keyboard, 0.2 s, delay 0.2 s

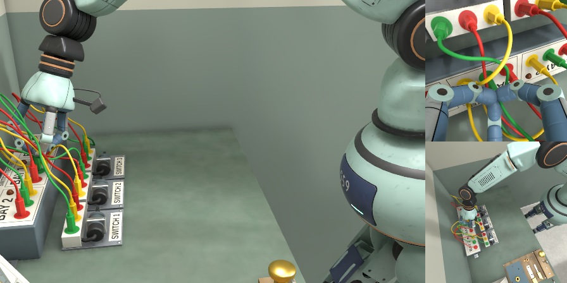R -319 385 772, -26 91 -34, -48 -42 -77, 1, tips 0 -8 130, 8 3 133, -9 3 133. Base. Camera 483, 0 42 91, 100 0 0

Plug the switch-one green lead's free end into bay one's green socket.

> d1 f5 x1
